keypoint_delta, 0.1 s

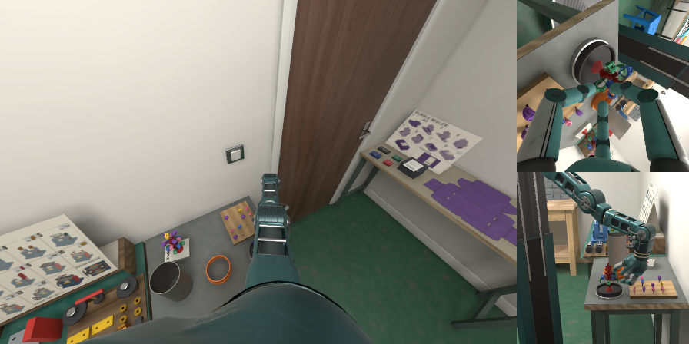R 22 777 358, -21 66 -72, -30 -74 -60, 27, tips 0 -22 152, 19 11 153, -19 11 153. Base. Head 20 47. Camera 880, 0 73 68, 100 0 0

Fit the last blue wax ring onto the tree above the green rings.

R475492499511524534493530524t500500500i501501500m500500500 B500500500 E501501
